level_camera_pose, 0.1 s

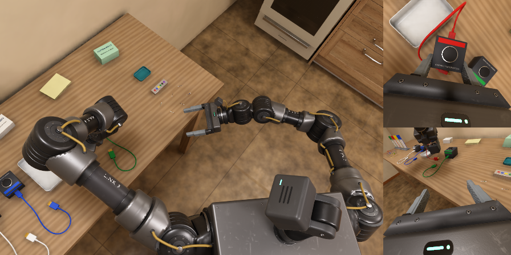R 149 1075 553, -93 34 -11, -11 0 99, 92. L -246 1103 444, -50 87 3, 8 1 100, 65. Camera 1172, 13 89 44, 99 -15 0
R537769388407534489489500599092 L438776361450587503508501600065

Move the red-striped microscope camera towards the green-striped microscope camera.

L430776367450586504507500600055
